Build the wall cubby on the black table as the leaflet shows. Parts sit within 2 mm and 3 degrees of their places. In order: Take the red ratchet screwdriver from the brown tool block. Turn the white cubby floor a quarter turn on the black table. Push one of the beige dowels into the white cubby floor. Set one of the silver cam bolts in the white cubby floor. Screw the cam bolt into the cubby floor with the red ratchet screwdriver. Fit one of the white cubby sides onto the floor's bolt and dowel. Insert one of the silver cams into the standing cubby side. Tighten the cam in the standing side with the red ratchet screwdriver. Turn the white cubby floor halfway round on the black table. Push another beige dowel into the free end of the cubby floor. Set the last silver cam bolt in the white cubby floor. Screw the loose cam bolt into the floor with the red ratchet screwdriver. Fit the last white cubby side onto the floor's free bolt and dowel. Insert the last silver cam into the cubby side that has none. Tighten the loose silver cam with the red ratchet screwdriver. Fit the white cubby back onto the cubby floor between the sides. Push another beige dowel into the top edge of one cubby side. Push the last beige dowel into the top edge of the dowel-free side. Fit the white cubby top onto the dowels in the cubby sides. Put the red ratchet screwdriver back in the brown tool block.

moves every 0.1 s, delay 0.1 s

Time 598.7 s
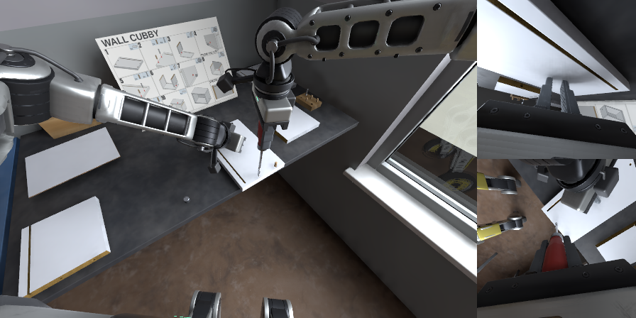C551 R514586328499600500483500599027e579517298 L497619360529575559410500544016e424539307 E505550

R500506503500562501500e497493499
R500506503500561501500e496492499
R500506502500561501500
R500506502500561501500
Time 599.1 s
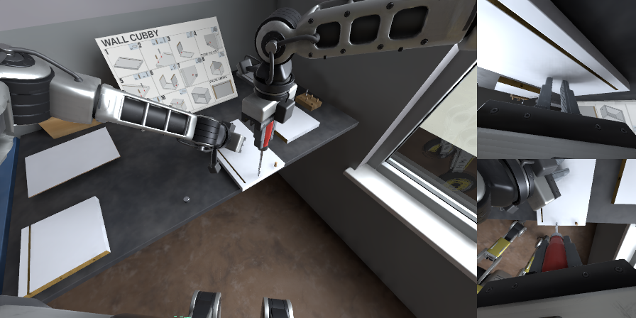C551 R514586328499600501573500568027e577513297 L497619360529575559410500544016e424539307 E505550

R500506502501561500500
R500507503500562500500
R500507503500562501500e492490498
R500507502500561501500
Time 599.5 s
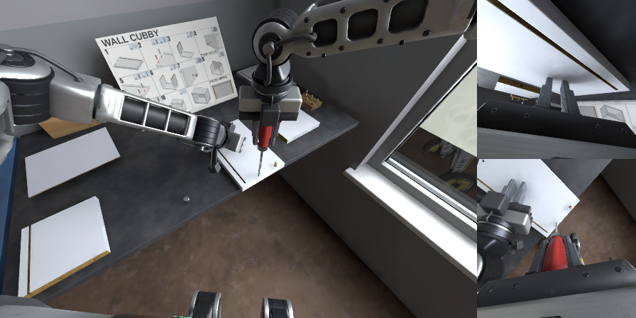C551 R514586328501600502599499487027e575509296 L497619360529575559410500544016e424539307 E505550

R500507502500561500500
R500507502500562500500
R500507502500562501500
R500507502500553501500
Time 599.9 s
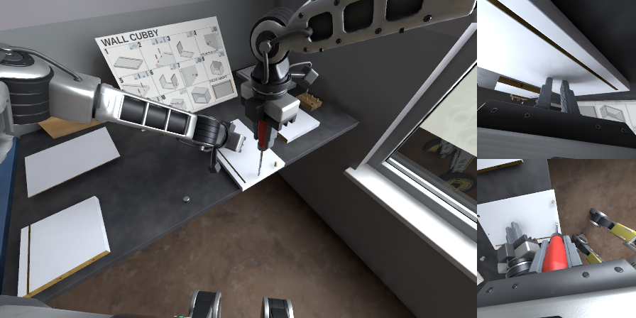C551 R514586328502600501553499415027e571504295 L497619360529575559410500544016e424539307 E505550

R500507502500512500500
R500506502500469500500
R500506502500446501500
R501506502500440501500
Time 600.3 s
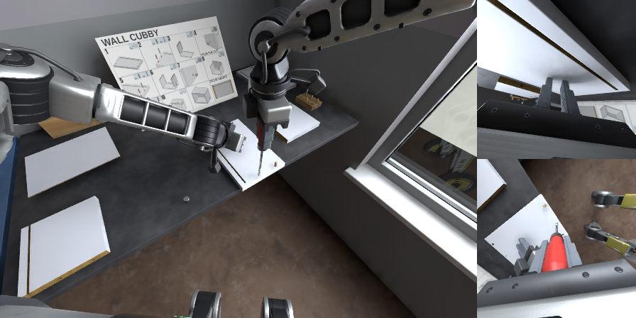C551 R514586328503600501534500406027e571503295 L497619360529575559410500544016e424539307 E505550

R500506503500439501500
R500506503500439500500e507511503
R500506503500439500500e506509502
R500506503500439501500
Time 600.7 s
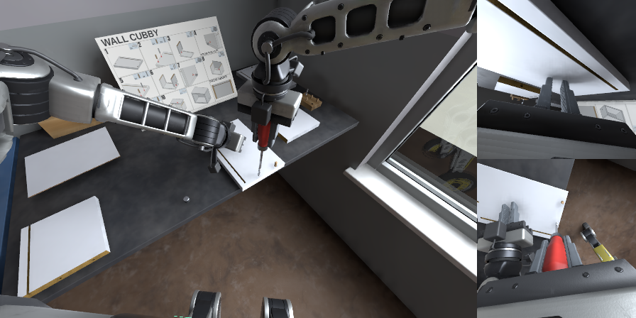C551 R514586328501600501594499465027e574508296 L497619360529575559410500544016e424539307 E505550

R500506503500439501500
R500506503501439501500
R500506503501438501500
R500506503501439501500
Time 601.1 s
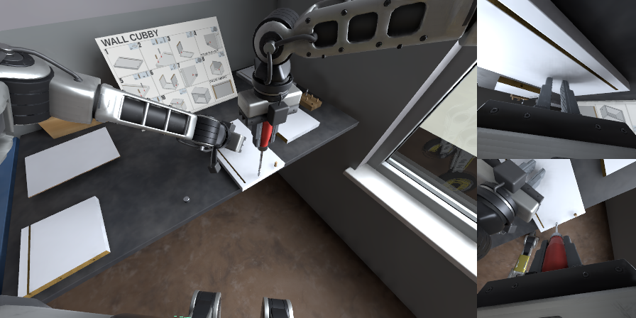C551 R514586328500600501586499550027e577512297 L497619360529575559410500544016e424539307 E505550

R500506503500439501500e504509501
R499506503500439501500e503508501
R499506503500439501500e502510502
R499506503501439501500e503511502
